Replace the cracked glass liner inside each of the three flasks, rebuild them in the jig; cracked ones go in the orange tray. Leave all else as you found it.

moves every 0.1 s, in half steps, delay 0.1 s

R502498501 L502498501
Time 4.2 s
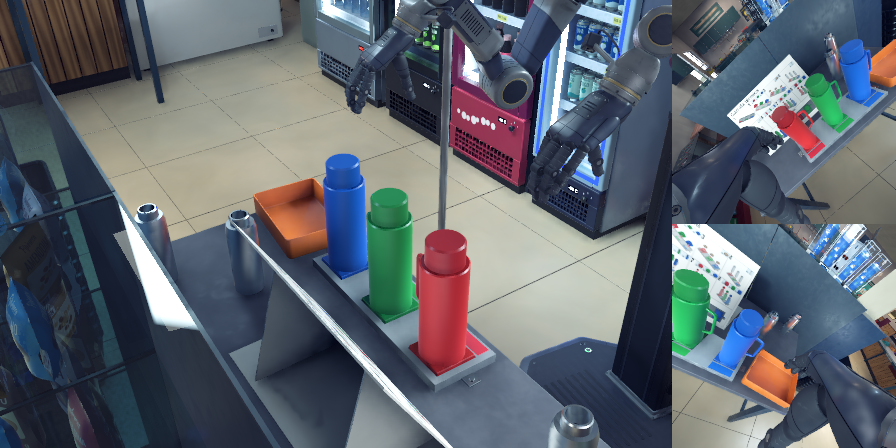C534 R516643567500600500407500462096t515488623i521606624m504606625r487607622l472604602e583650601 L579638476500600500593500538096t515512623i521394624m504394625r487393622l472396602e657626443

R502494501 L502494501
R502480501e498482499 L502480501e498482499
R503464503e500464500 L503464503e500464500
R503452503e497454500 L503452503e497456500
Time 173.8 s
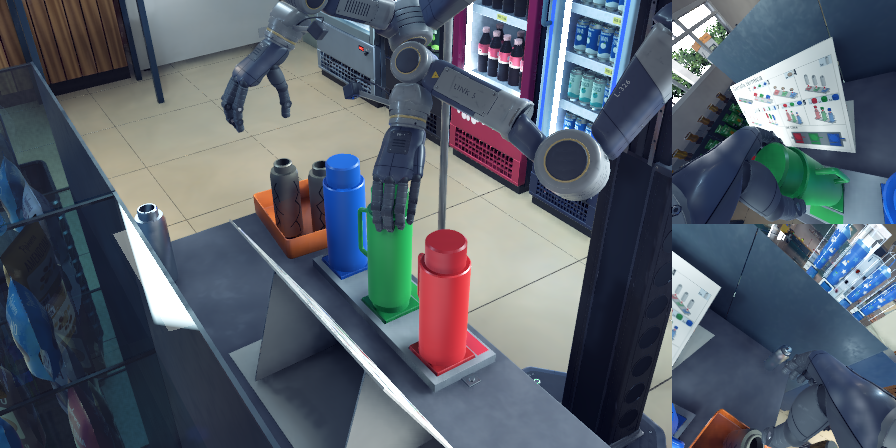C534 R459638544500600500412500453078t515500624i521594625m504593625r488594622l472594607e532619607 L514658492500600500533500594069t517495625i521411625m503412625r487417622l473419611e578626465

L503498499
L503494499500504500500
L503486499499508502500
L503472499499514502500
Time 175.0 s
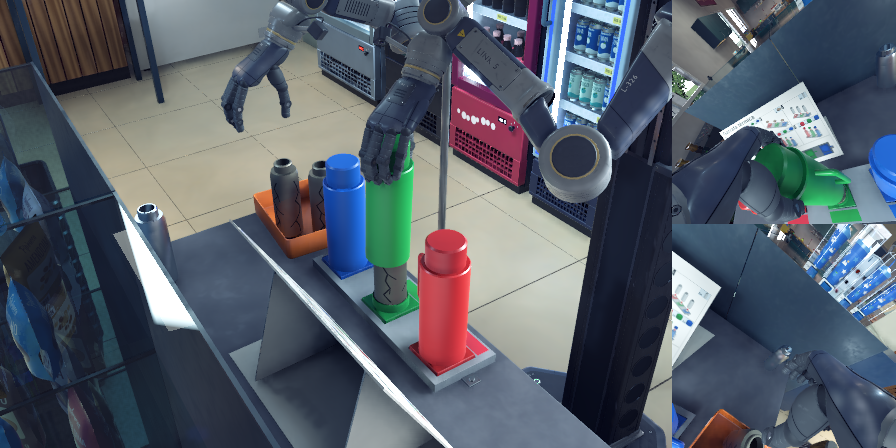C534 R459638544500600500412500453078t515500624i521594625m504593625r488594622l472594607e532619607 L514635492500600500572500570069t515495625i522411625m504412625r487417622l473419611e576620456

R505498498 L504438497500534500500
R515500488500494500500 L503438499500536500500e487470478
R529502474500488500500 L503438499500534500500e488468476
R548504457500480500500 L505440498500534500500e488468478
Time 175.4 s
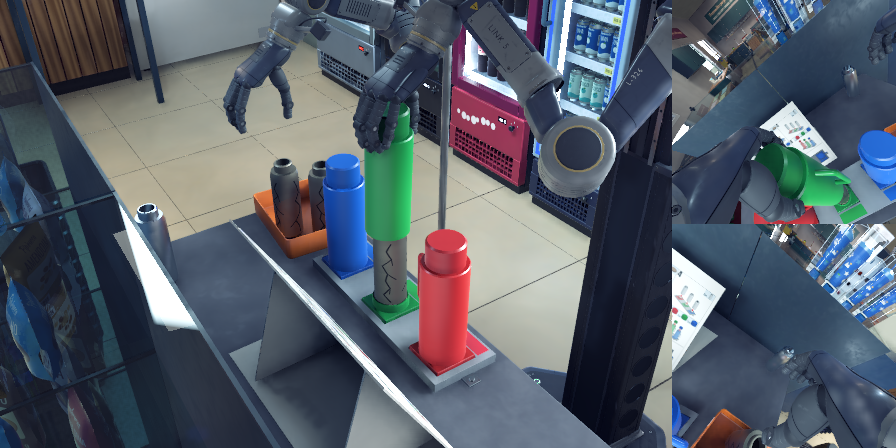C534 R460638542500600500413500450078t515500624i521594625m504593625r488594622l472594607e532619607 L514622492500600500588500548069t515495625i522411625m504412625r487417622l473419611e573615451

R566506441500472500500 L504440496500534500500e490470479
R578506430500466500500 L499444475500528500500e496472473
R583508425500464500500 L492452449502518501500
R581510424500464500500e497508483 L485472423502510501500
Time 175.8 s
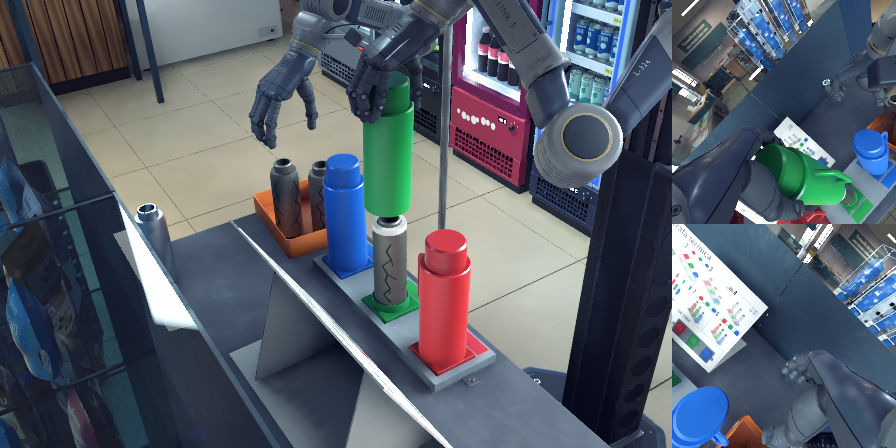C534 R475640529500600500427500432078t515500624i521594625m504593625r488594622l472594607e534622605 L513609488500600499596500527069t515495625i522411625m504412625r487417622l473419611e571608446

R581508424500464500500e494504481 L483490406
R583508425500464500500e490506475 L482498399500502500500t502476498i498515499l499497498
R583508425500464500500e488504471 L482498399500504500500
R582508427500464500500e485502468 L482496403
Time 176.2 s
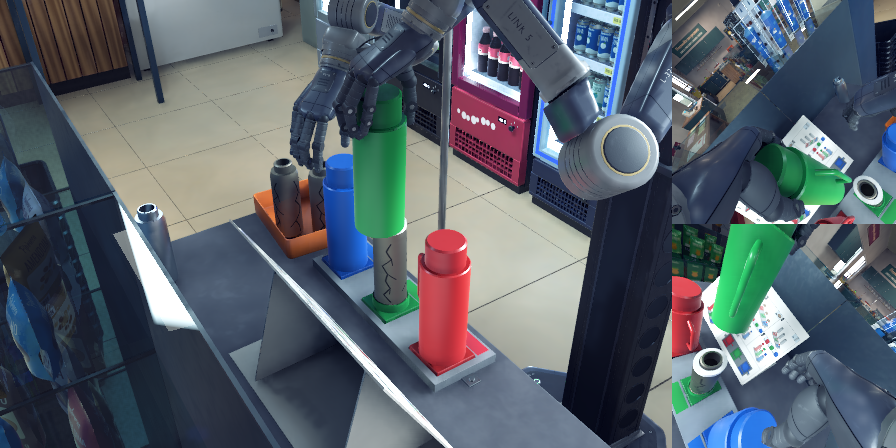C534 R492642512500600500448500414078t515500624i521594625m504593625r488594622l472594607e533624600 L509607468500600500597500522069t515495625i521412625m504412625r487417622l473419611e578608437

R582510427500464500500e482500464 L483496413499502502500
R577518431500466500500e485502463 L489498434
R567524438498468499500e489504463 L493498456
R548530457498474499500e499506475 L497498479
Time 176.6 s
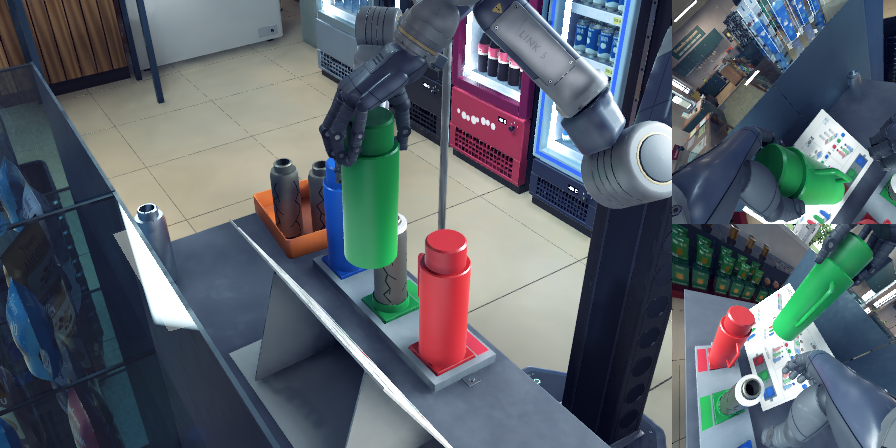C534 R509645496499600501473500404078t515500624i521594625m504593625r488594622l472594607e530624593 L505607450500600500598500521069t515495625i521412625m504412625r487417622l473419611e583607430

R525532481500484500500e505508489 L500498496
R511522496500492500500e505506498 L501498503500500500500
L503498504
hold
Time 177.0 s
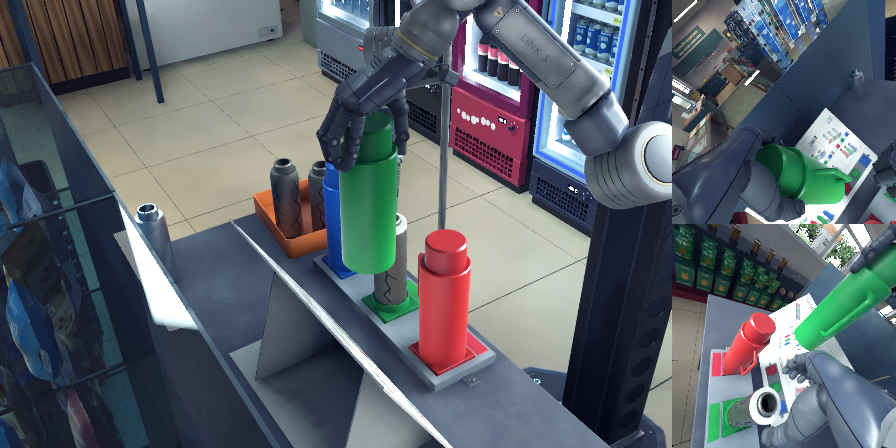C534 R514651492500600500484500401078t515500624i521594625m504593625r488594622l472594607e530625589 L504607449500600500598500521069t515495625i521412625m504412625r487417622l473419611e584607430

hold
hold
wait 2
L503498504
R501498503
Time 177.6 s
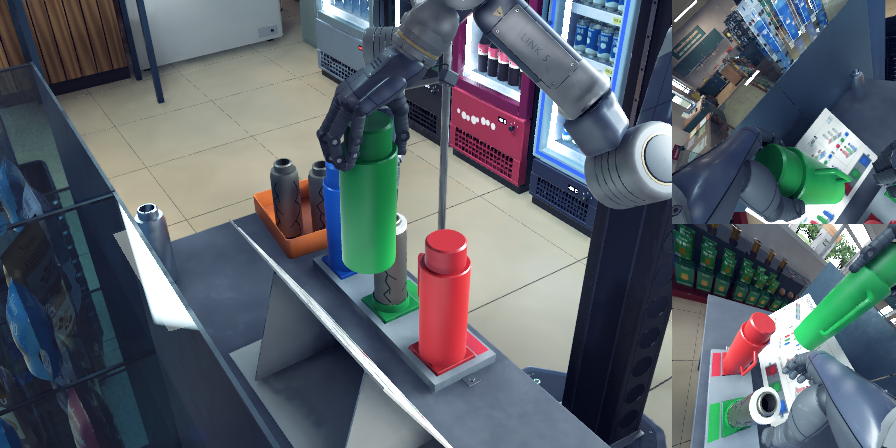C534 R514651492500600500484500401078t515500624i521594625m504593625r488594622l472594607e530626590 L504607448500600500598500521069t515495625i521412625m504412625r487417622l473419611e584607430

hold
hold
hold
R502518501t500502500i500499500r500496500l500498501 Lt500476498m501508499l499497498
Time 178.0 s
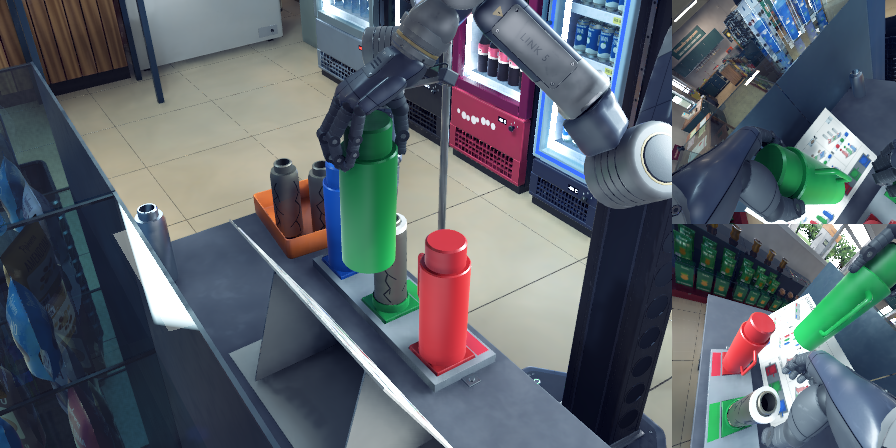C534 R514651492500600500484500401078t515500624i521594625m504593625r488594622l472594607e530625590 L504607449500600500598500521069t515495625i521412625m504412625r487417622l473419611e584607430

R501538503t501506500i499497500m500498500r500494500l500496501
R501560503t500504500m500496500r500498500l500497501
R501574503t500505500i500495500m500495500r500496500l500495501
R503564504t500505500i500495500m500495500r500496500l500493501
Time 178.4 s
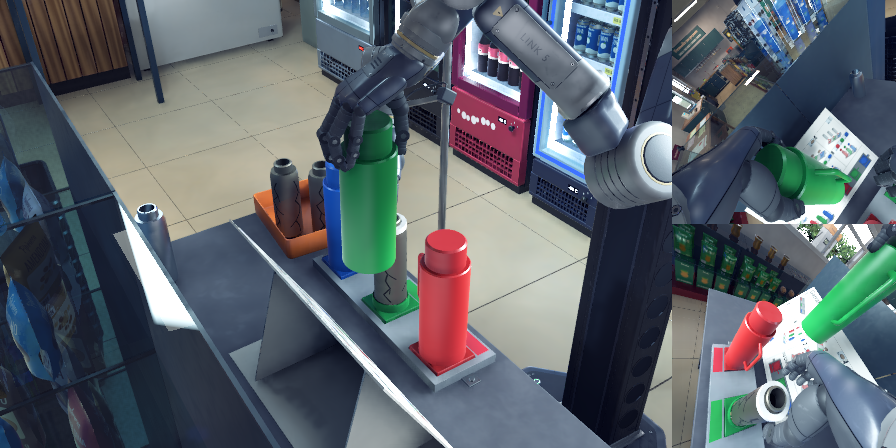C534 R514661492500600500484500401071t515504624i521591625m504591625r488590622l472590609e534629590 L504607449500600500598500521069t515495625i521412625m504412625r487417622l473419611e584607430

R503542504t500505500i500495500m500495500
R502520501t500505500i500495500m500495500r500495500l500496500
Rt500505500i500495500m500495500r500495500l500497500
Rt500505500i500495500m500495500r500495500l500497500
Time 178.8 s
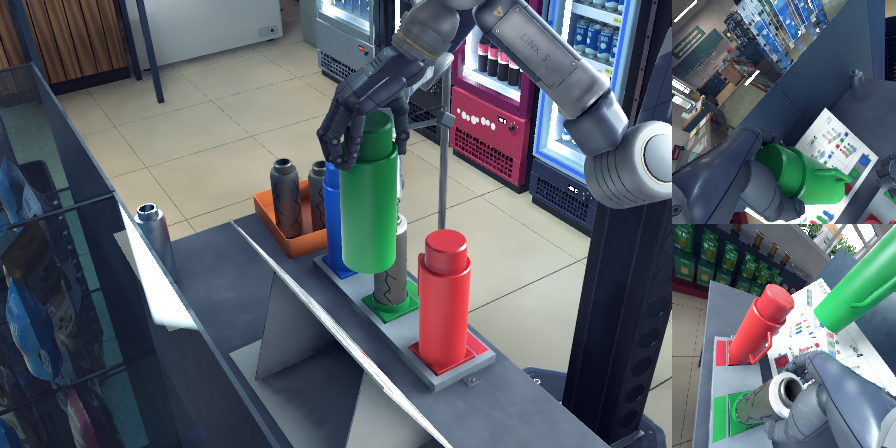C534 R514669492500600500484500401059t515510624i521585625m504584625r488584622l472583610e539632591 L504607449500600500598500521069t515495625i521412625m504412625r487417622l473419611e584607430

Rt500504500i500495500m500495500r500495500l500496500 Ll499496498
Rt500504500i500499500m500495500r500495500
Rt500501500m499500500
Rt500508500i500496500m500499500
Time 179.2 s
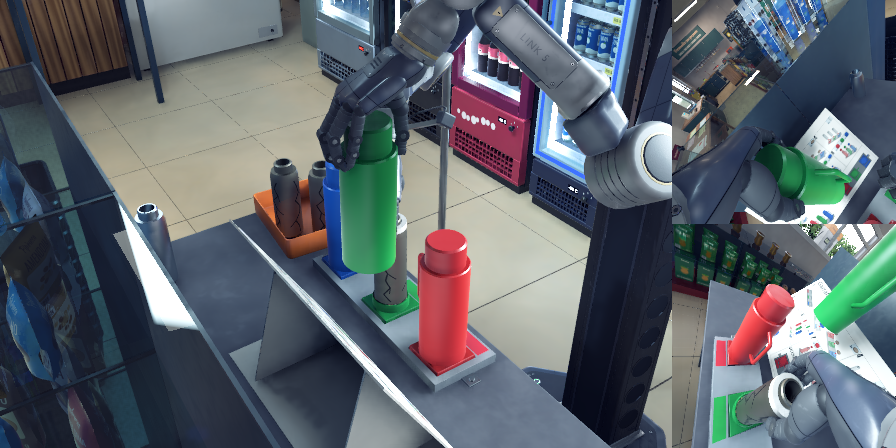C534 R514669492500600500484500401053t515512624i521582625m504580625r488578622l472579610e539632591 L504607449500600500598500521069t515495625i521412625m504412625r487417622l473419611e584607430

Rt501516498i500492499m500497499
Rt501521497i500489499m500495499
R502500501m500494499
R502496501t501520497i499487499m500492499r500497500l500498500
R504484502e488492501
R500466500500504500500e482488500
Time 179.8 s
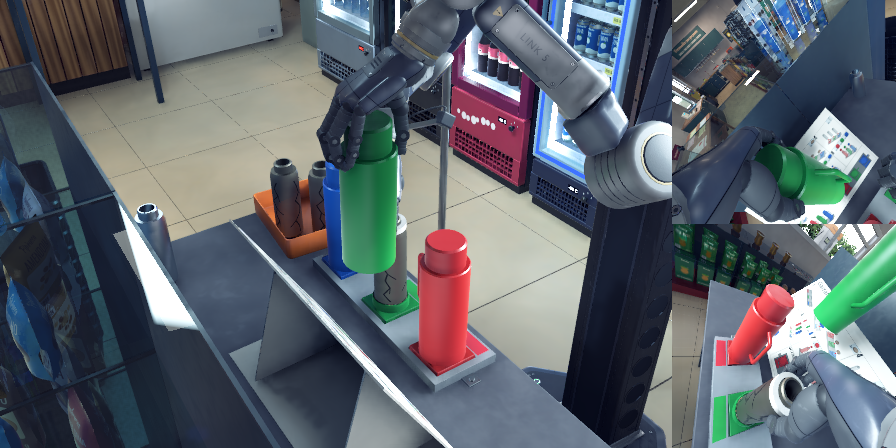C534 R514669492500600500484500401050t515515624i521581625m504580625r488575622l472577610e539632591 L504607449500600500598500521069t515495625i521412625m504412625r487417622l473419611e584607430

R480446499500508500500e470480494
R459432497498512499500e456470489
R434438498498514499500e451462486
R413450503500514500500e454460485
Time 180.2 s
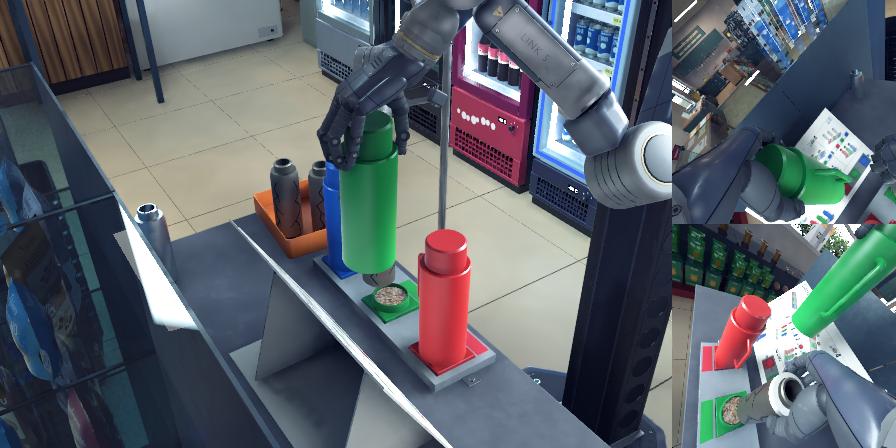C534 R507657492500600500477500403050t515515625i521581626m504580625r488574622l472577610e533628590 L504607449500600500598500521069t515495625i521412625m504412625r487417622l473419611e584607430

R410450519500514500500e462462496
R419446540499514502500e471466512
R429444556499514502500e479468523
R435442566500514500500
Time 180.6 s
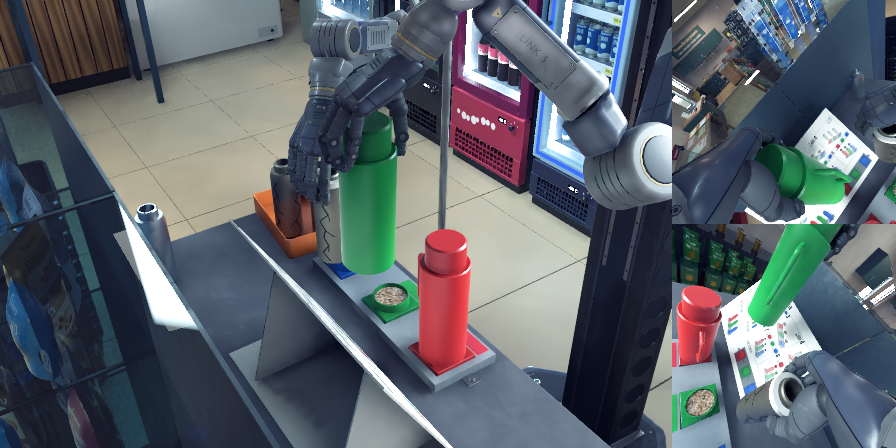C534 R487646497500600500467500406050t515515625i521581626m504580625r488574622l472577610e525620590 L504607449500600500598500521069t515495625i521412625m504412625r487417622l473419611e584607430

R441440569500514500500
R444440570500516500500
R445442573502516501500 L502498501
R449442575502514501500e489464530
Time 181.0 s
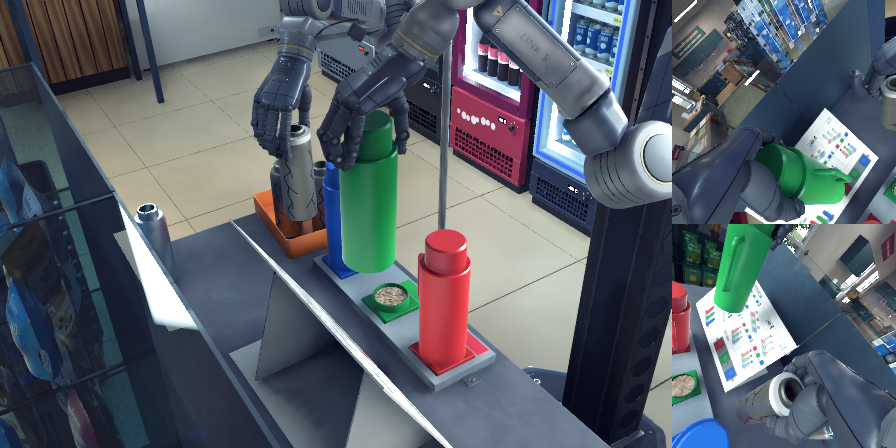C534 R474633513500600500456500410050t515515625i521581626m504580625r488574622l472577610e522614596 L504607449500600500598500521069t515495625i521412625m504412625r487417622l473418611e584607430

R453440575500514500500e489462530
R454438578500514500500e490464529
R456440579500514500500e492464525
R458440579500514500500e493462523
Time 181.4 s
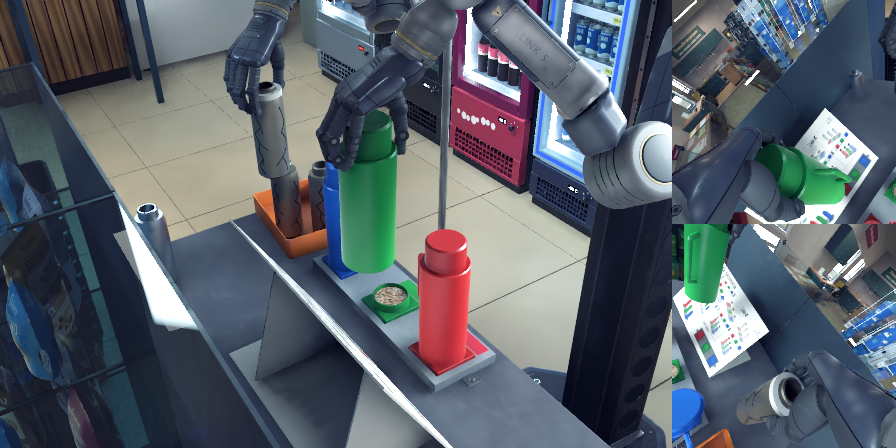C534 R462621530500600500447500415050t515515625i521581626m504580625r488574622l472577610e520606603 L504607449500600500598500521069t515495625i521412625m504412625r487417622l473418611e584607430

R462440579500514500500e495462524
R466440581502514501500e496462525
R473442585502516501500e500462527
R480444588500516500500e505466530
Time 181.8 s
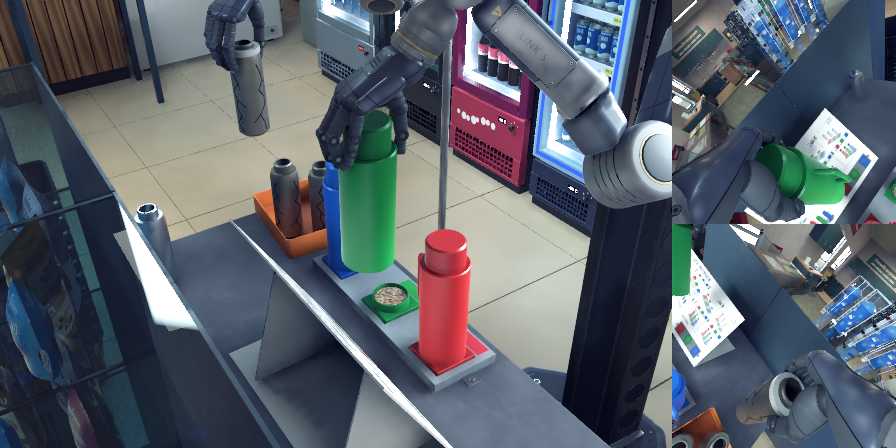C534 R453608548500600500438500422050t515515625i521581626m504580625r488574622l472577610e520598609 L504607449500600500598500521069t515495625i521412625m504412625r487417622l473418611e584607430

R501450592499514502500e515476537
R519468590502514501500
R527516574502514501500
R528566552500514500500 Ll500498498
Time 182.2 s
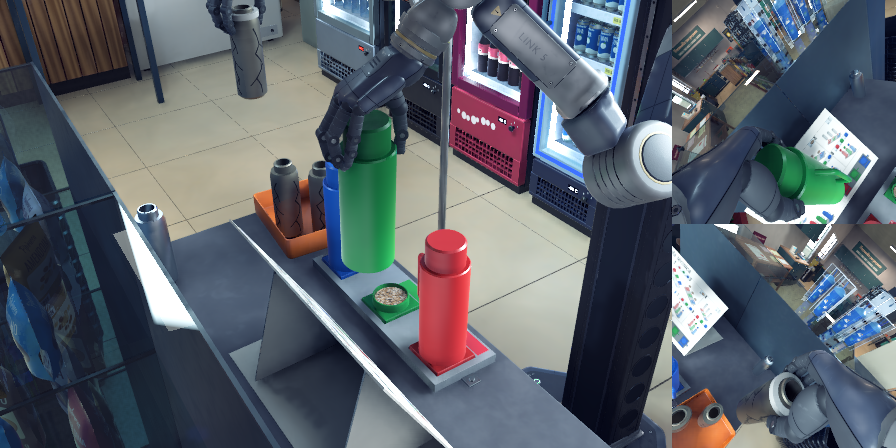C534 R453600568499600500429500430050t515515625i521581626m504580625r488574622l472577610e524594618 L504607449500600500598500521069t515495625i521412625m504412625r487417622l473418611e584607430

R521594533500514500500
R515602519500514500500e547566504
R510604512500514500500e547562497
R507604508500514500500e544560489
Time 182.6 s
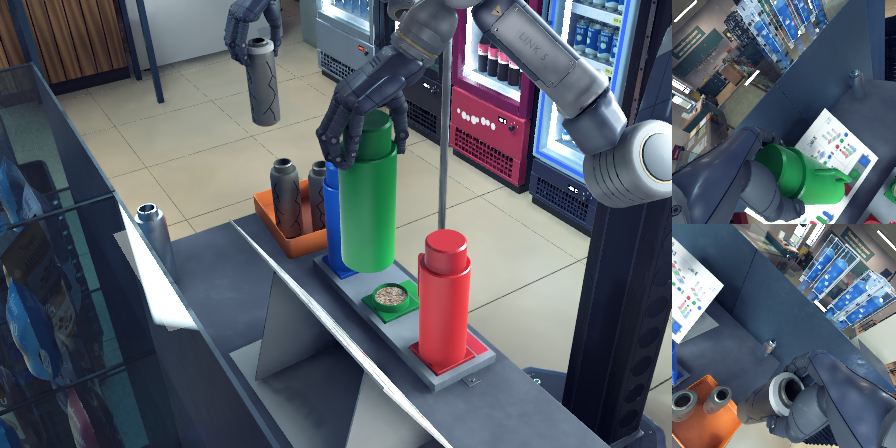C534 R457622575500600500422499438050t515515625i521581626m504580625r488574622l472577610e535608621 L504607449500600500598500521069t515495625i521412625m504412625r487417622l474419611e584607430

R506604505500514500500e543558481
R507604504502514501500e540554478
R506598501502514501500e537548476
R504590500500512500500e531540475
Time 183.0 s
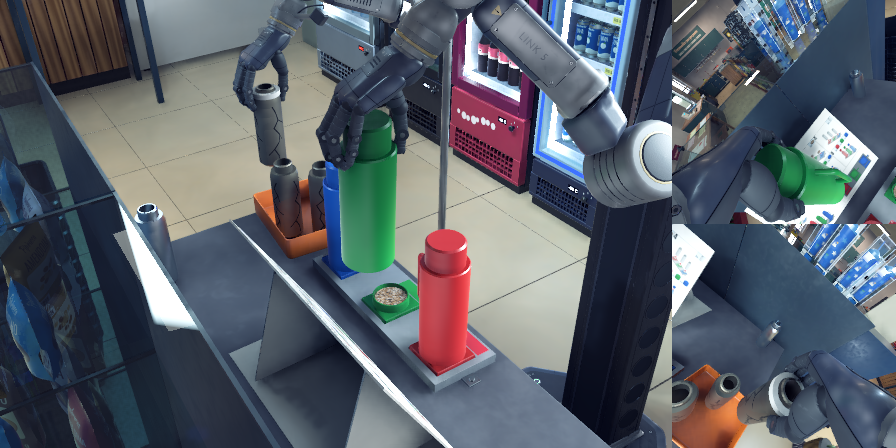C534 R458646577500600500415500447050t515515625i521581626m504580625r488574622l472577610e545621618 L504607449500600500598500521069t515495625i521412625m504412625r487417622l474419611e584607430

R504568500500510500500e522528480
R504544500t500520496m501493498e513516487
R504518500502502501500e505506494
R504502500e498500499
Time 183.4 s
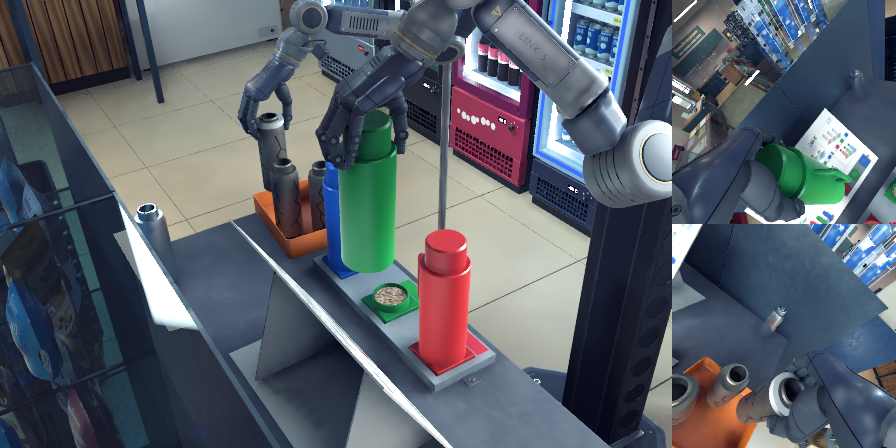C534 R458659577500600500412500452050t515515624i521581626m504580625r488574622l472577610e551628614 L504607449500600500598500521069t515495625i521412625m504412625r487417622l474419611e584607430

R503496499
hold
hold
hold
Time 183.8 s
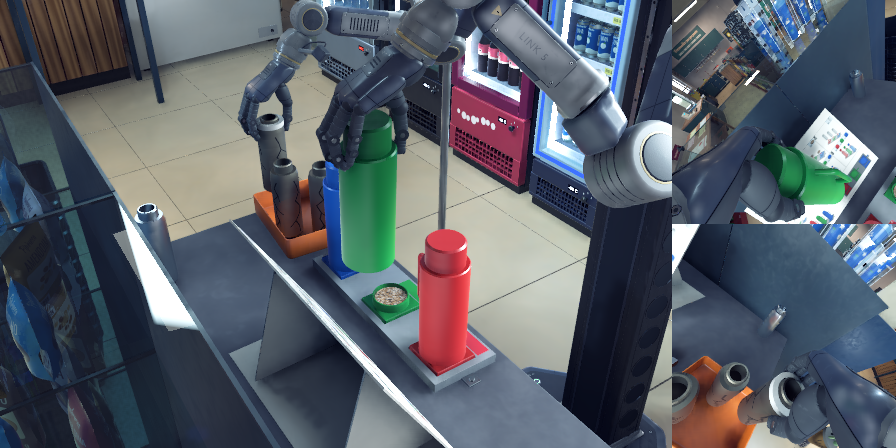C534 R458660577500600500412500452050t514515624i521581626m504580625r488574622l472577610e551628614 L504607449500600500598500521069t515495625i521412625m504412625r487417622l474419611e584607430

hold
R504496497
hold
hold
hold
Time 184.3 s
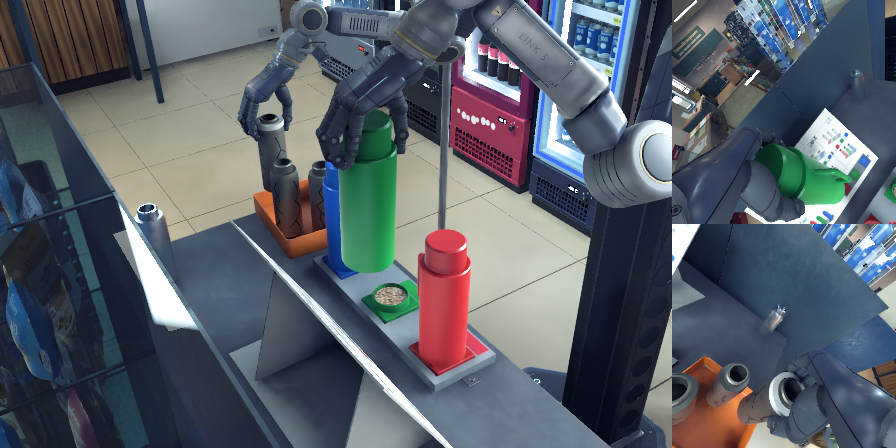C534 R458659576500600500412500452050t514515624i521581626m504580625r488574622l472577610e551628614 L504607449500600500598500521069t515495625i521412625m504412625r487417622l474419611e584607430

R504508500
R504524500
R504542500
R504554497
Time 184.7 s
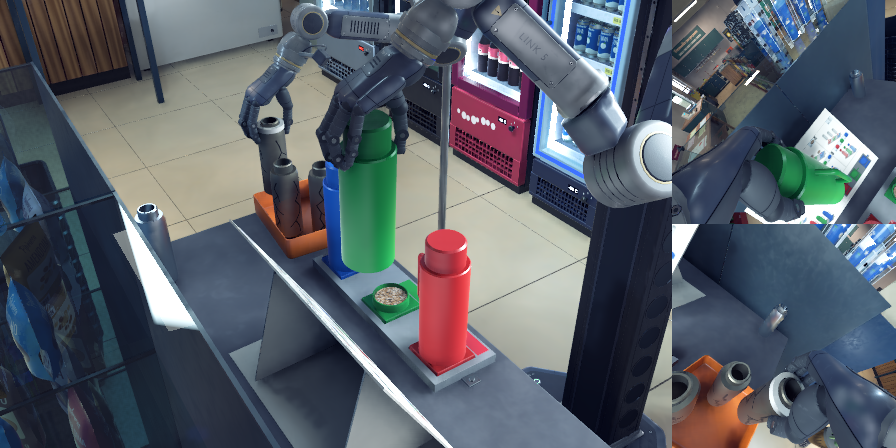C534 R458662577500600500412500452050t514515624i521581626m504580625r488574622l472577610e552629613 L504607449500600500598500521069t515495625i521412625m504412625r487417622l474419611e584607430

R504554497t502520497 Ll499497498
R503544499
R503530499
R504520500t501515498i500490499m500494499
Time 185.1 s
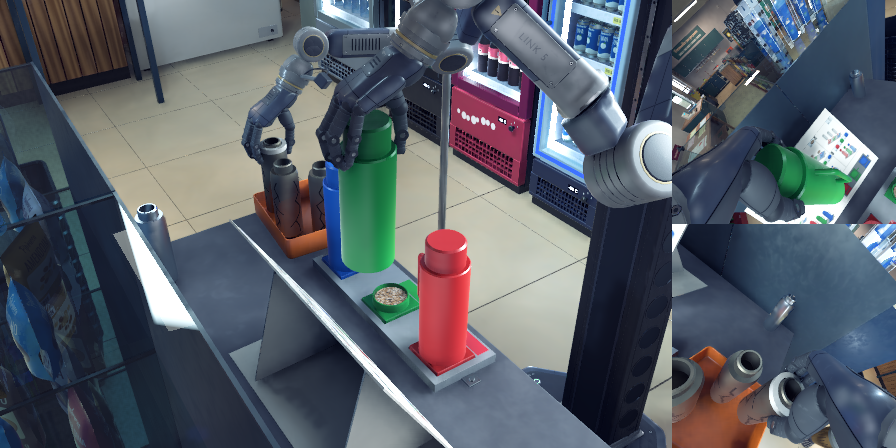C534 R458674576500600500412500452050t514515624i521581626m504580625r488574622l472577610e555632610 L504607449500600500598500521069t515495625i521412625m504412625r487417622l474419611e584607430

R504508500t500505500i500497500m500498500
Rt500499500i500501500m500501500r500501500l500501500
Rt500498500i500502500m500502500r500503500l500503500
Rt500497500i500504500m500504500r500504500l500504500
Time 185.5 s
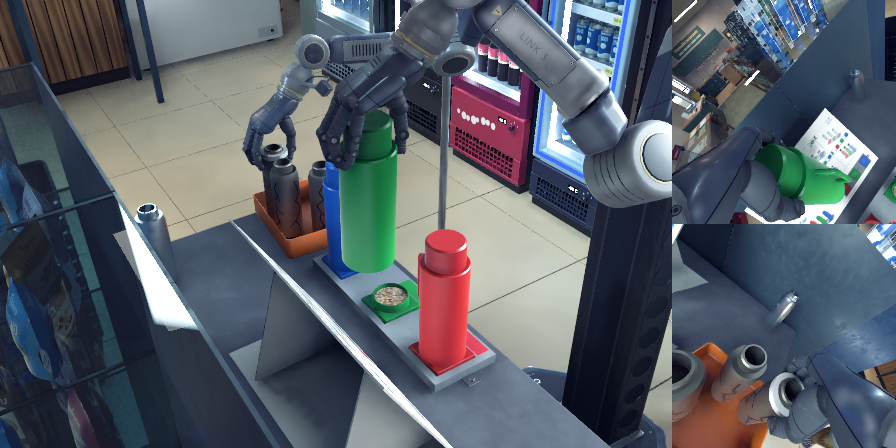C534 R458677576500600500412500452052t514514625i521582626m504581625r488574622l472577610e555633609 L504607449500600500598500521069t515495625i521412625m504412625r487417622l474419611e584607430

Rt500496500i500504500m500504500r500505500l500505500 L503498499
Rt500492500i500506500m500507500r500512500l500510500
Rt501494500i500502500m500504500l500509499
Ri500501500
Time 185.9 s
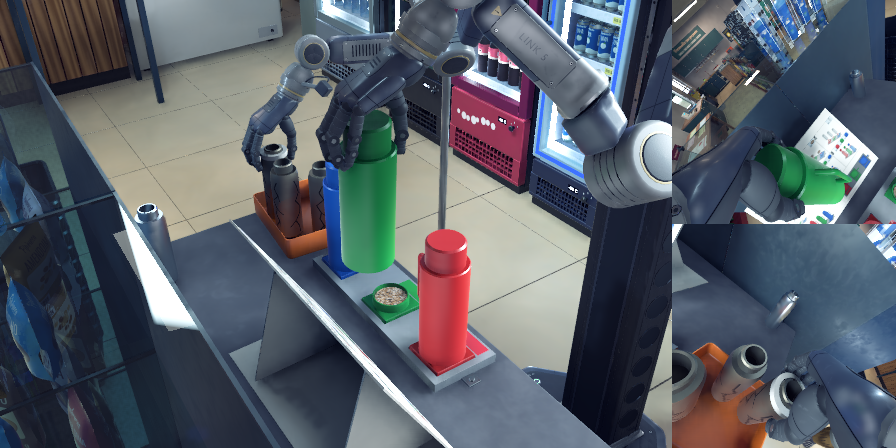C534 R458677576500600500412500452062t514509625i521587626m504586625r488581622l472584610e555633609 L504607449500600500598500521069t515495625i521412625m504412625r487417622l474419611e584607430

R502496501t501499500
R502486501l500503499
R504476502498500499500t500504500i500497500m500496500r500496500l500500499
R504470502i500496500m500495500l500499499e494490512
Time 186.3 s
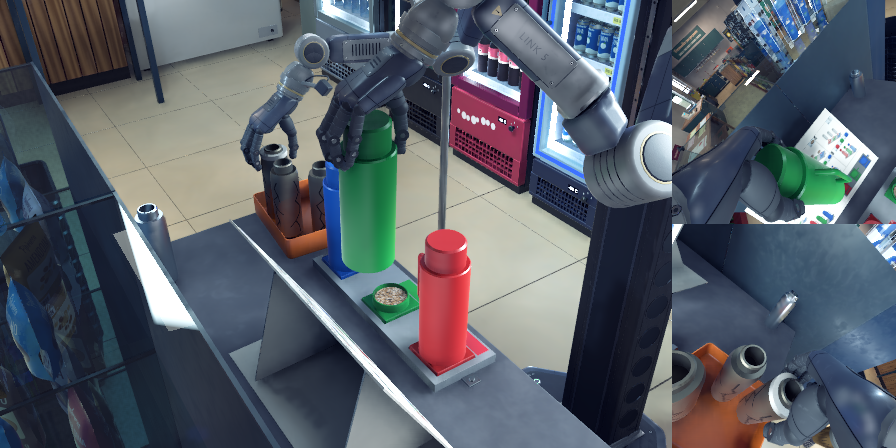C534 R458676576500600500412500452068t515505625i521588626m504588625r488588622l473586610e555633609 L504607449500600500598500521069t515495625i521412625m504412625r487417622l474419611e584607430

R504472502t500504500m500495500r500496500l499499499e494490512
R504484500t500504500i500496500m500495500r500495500l499502499
R503494499t500504500i500496500m500495500r500495500l499503498
Rt500504500i500496500m500495500r500495500l499503498
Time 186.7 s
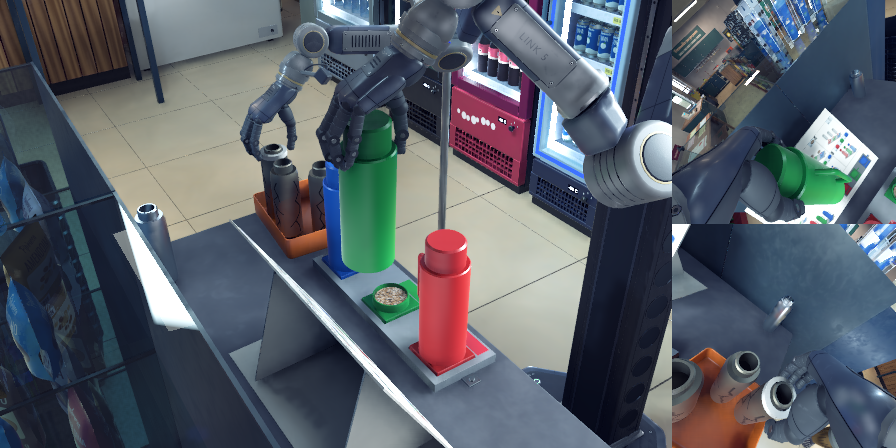C534 R458671577500600500412500452058t515510625i521584626m504583625r488583622l473582611e554631611 L504607449500600500598500521069t515495625i521412625m504412625r487417622l474419611e584607430

Rt500504500i500495500m500495500r500495500l499508498
Rt500499500i500499500m500499500r500495500
Rt500505500i500498500
Rt500511499i500496499m500498499
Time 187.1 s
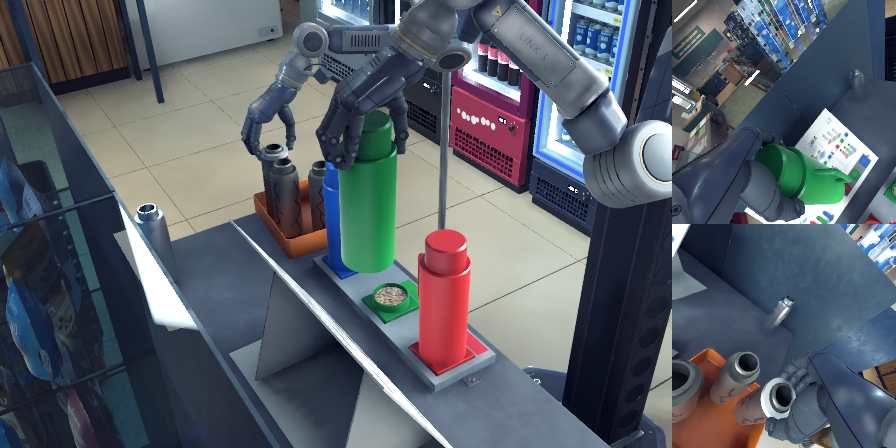C534 R458671577500600500412500452053t515511625i521580626m504578626r488577622l473588610e554631611 L504607449500600500598500521069t515495625i521412625m504412625r487417622l473419611e584607430

Rt501516498i500493499m500497499
Rt501514498m500496499
Rt501514498i500491499m500493499r500498500
R503496499
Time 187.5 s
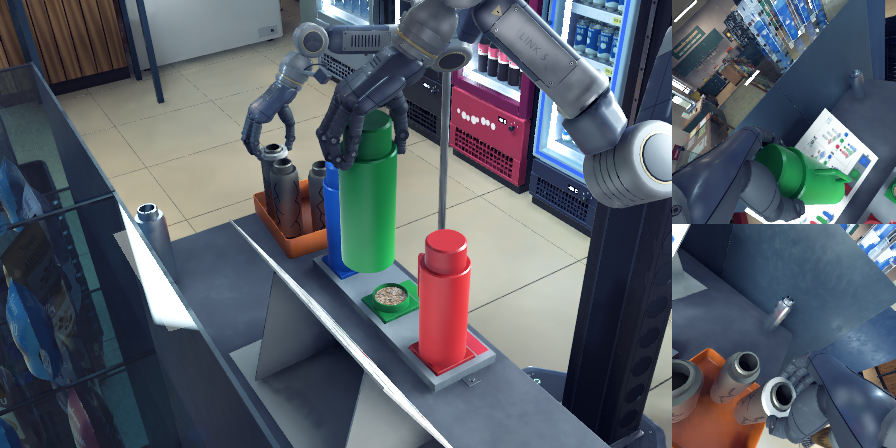C534 R458671577500600500412500452050t515514624i521581625m504579625r488575622l472590609e554631611 L504607449500600500598500521069t515495625i521412625m504412625r487417622l473419611e584607430

R503484499499502502500
R502468501499506502500t500514498i499491499
R495446497500510500500
R484432492500514500500
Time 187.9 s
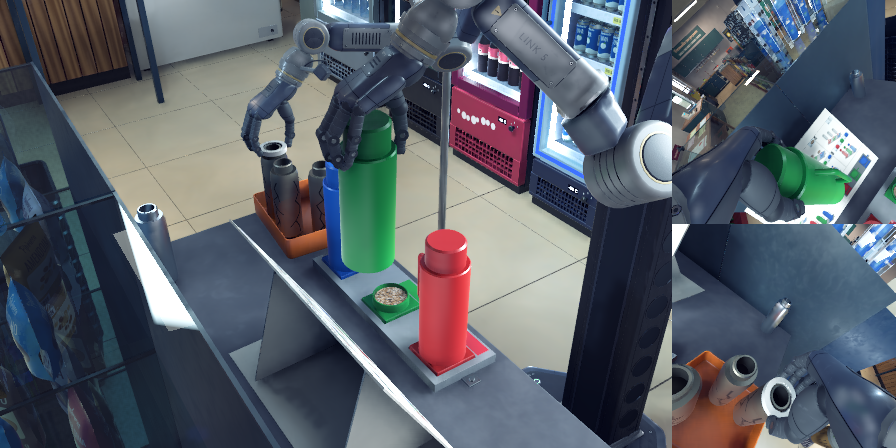C534 R458668577500600499411499454050t515514624i521580625m503579625r488573622l472590609e554631611 L504607449500600500598500521069t515495625i521412625m504412625r487417622l473418611e584607430

R456438480500518500500
R429452471500520500500e419452493
R415462464500520500500e411446482
R413466463502520501500e415448468
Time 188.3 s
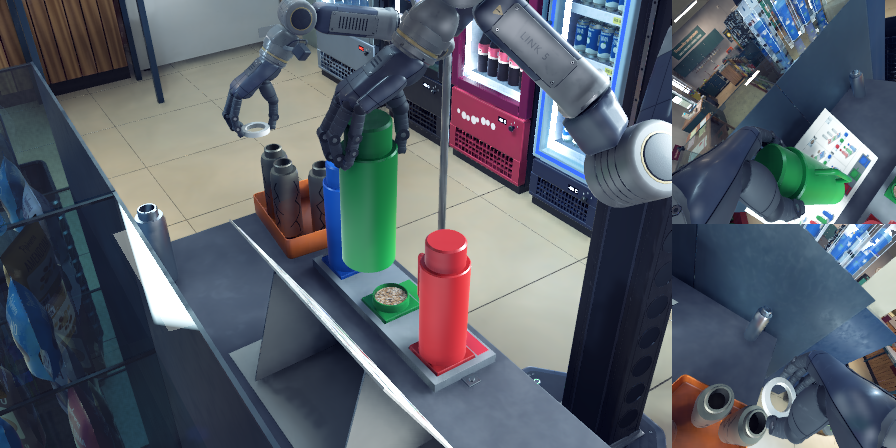C534 R448655573500600499406500466050t515514624i521580625m503579625r488573622l472590609e542624611 L504607449500600500598500521069t515495625i521412625m504412625r487417622l473418611e584607430

R415468464502520501500e418446459
R417468465501520503500
R422468467499520502500
R430472469499518502500
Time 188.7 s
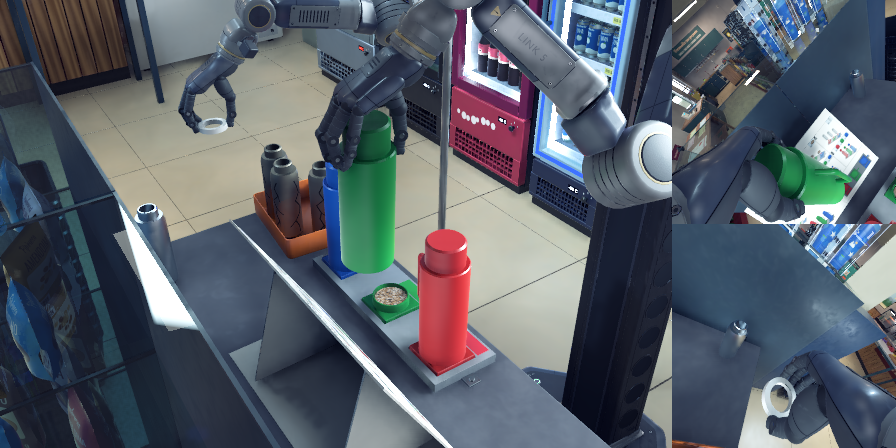C534 R428648565500600500402500481050t515514624i521580625m503579625r488573622l472590609e524612603 L504607449500600500598500521069t515495625i521412625m504412625r487417622l473418611e584607430

R448478478501514503500
R468486488502508501500 Lm502508499l499498498
R487494495500504500500
R498496499
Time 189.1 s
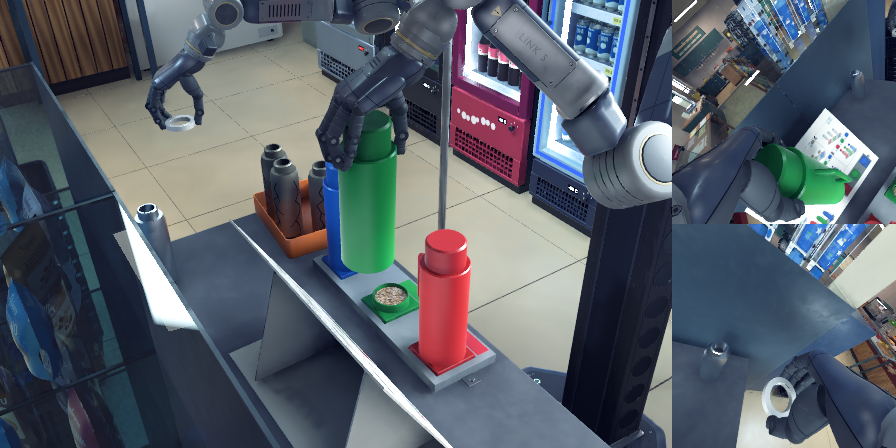C534 R416644560501600500400501491050t515514624i521580625m503579625r488573622l472590609e514602592 L504607449500600500598500521069t515495625i521412625m504412625r487417622l473417611e584607430

hold
R505498503501500503500
hold
hold
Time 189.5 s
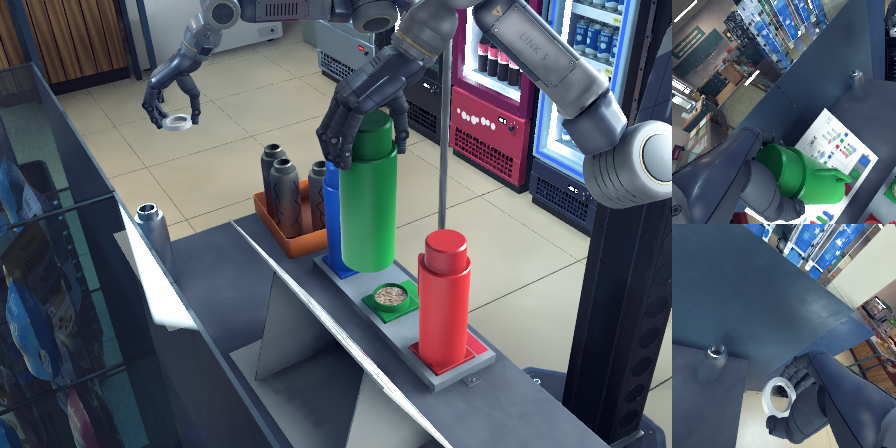C534 R415644560500600499400500492050t515514624i521580625m503579625r488573622l472590609e514602592 L504607449500600500598500521069t515495625i521412625m505412625r487417622l472416609e584607430

R504498497
L503498504500502500500 B501500502
L503498513 B503499506
L502498519500504500500 B506499510
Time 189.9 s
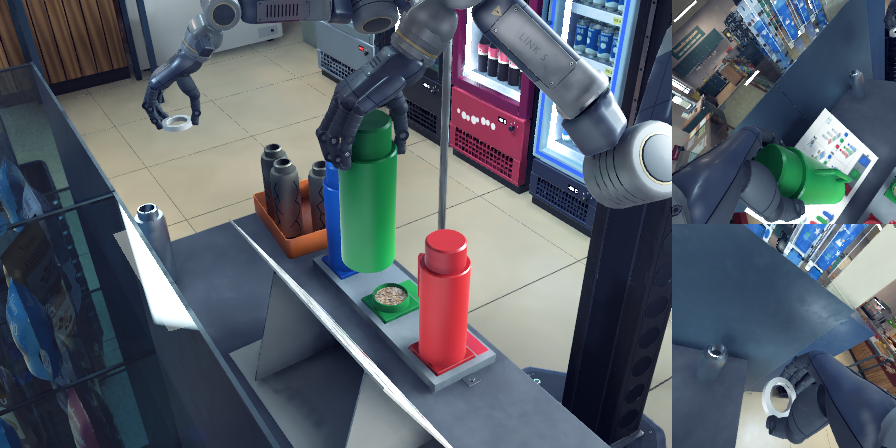C534 R415644559500600500400499492050t515514624i521580625m503579625r488573622l472590609e514602592 L504607449500600500598500520069t515495625i521412625m505412625r487417622l472416609e584607430

L501498525500506500500 B508498513
L500500530500508500500 B509498516
L500500534502508501500 B510498519
L504498539502508501500 B511498520
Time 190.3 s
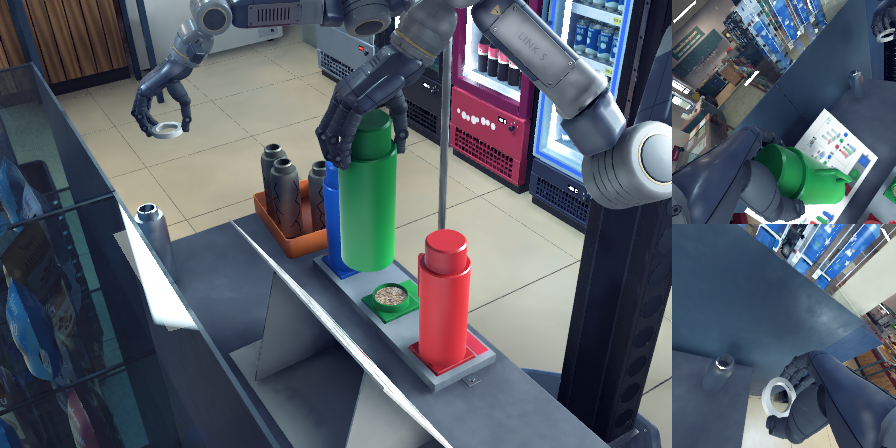C534 R411644550500600500401499488050t515514624i521580625m503579625r488573622l472590609e508602586 L504607449500600500598500520069t515495625i521412625m505412625r487417622l472416609e583607429

L505496540500508500500 B512497520
L503496537500508500500 B511497520
L501496536500508500500 B510498519
L503498533500506500500 B510498517
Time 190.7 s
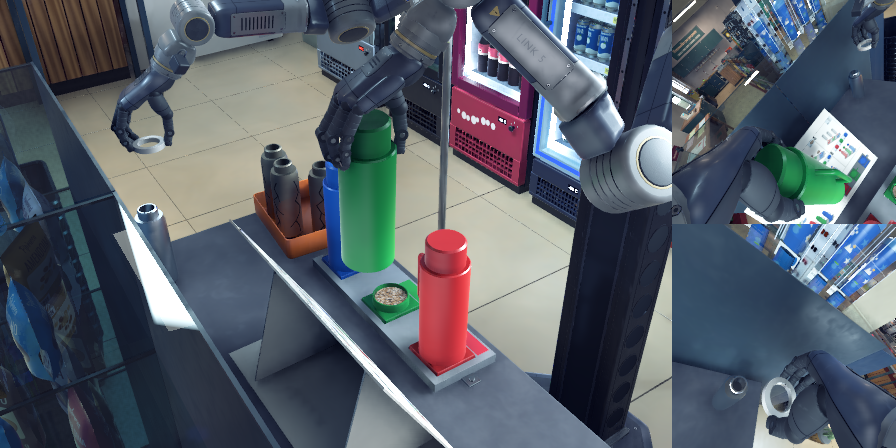C534 R405644536500600500402499481050t515514624i521580625m503579625r488573622l472590609e500602578 L504607449500600500598500520069t515496625i521412625m505412625r487417622l472416609e582607428

L504498527500506500500 B509498515
L504498519 B506499512
L502498514502502501500 B504499508
L506496509
